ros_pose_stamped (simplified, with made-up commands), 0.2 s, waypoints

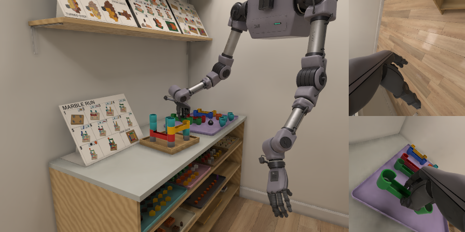R 269 -493 809, 0 0 -100, -88 -47 0, 22, tips 15 30 124, 22 67 125, 5 66 125, -11 40 62, -27 37 56. L 323 352 662, -40 37 -84, -91 -28 31, 96, tips 15 12 123, 26 -105 124, 5 -106 125, -16 -106 122, -40 -102 103. Base. Camera 1120 863 1224, -49 -84 -24, -86 51 0
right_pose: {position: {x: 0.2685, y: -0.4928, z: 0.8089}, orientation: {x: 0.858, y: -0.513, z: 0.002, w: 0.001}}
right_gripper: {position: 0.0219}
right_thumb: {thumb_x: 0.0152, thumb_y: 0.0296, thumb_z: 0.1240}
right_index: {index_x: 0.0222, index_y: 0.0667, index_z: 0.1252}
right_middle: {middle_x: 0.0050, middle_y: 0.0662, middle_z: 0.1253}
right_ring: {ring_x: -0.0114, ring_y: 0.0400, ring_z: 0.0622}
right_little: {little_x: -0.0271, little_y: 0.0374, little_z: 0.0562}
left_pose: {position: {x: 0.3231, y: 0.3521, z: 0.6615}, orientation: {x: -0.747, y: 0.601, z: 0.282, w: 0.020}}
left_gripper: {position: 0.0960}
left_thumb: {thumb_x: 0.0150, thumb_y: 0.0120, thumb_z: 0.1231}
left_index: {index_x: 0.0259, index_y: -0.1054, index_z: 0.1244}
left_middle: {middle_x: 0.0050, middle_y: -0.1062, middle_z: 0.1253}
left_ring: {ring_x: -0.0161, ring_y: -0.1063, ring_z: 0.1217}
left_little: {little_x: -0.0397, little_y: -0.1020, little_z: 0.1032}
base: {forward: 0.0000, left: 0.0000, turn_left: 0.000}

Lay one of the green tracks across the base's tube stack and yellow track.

right_pose: {position: {x: 0.2753, y: -0.4852, z: 0.8519}, orientation: {x: 0.888, y: -0.460, z: 0.002, w: 0.001}}
right_gripper: {position: 0.0073}
right_thumb: {thumb_x: 0.0170, thumb_y: 0.0477, thumb_z: 0.1185}
right_index: {index_x: 0.0212, index_y: 0.0558, index_z: 0.1222}
right_middle: {middle_x: 0.0050, middle_y: 0.0553, middle_z: 0.1213}
right_ring: {ring_x: -0.0114, ring_y: 0.0400, ring_z: 0.0591}
right_little: {little_x: -0.0271, little_y: 0.0374, little_z: 0.0542}
left_pose: {position: {x: 0.3231, y: 0.3521, z: 0.6616}, orientation: {x: -0.747, y: 0.601, z: 0.282, w: 0.020}}
base: {forward: -0.0002, left: 0.0001, turn_left: 0.000}
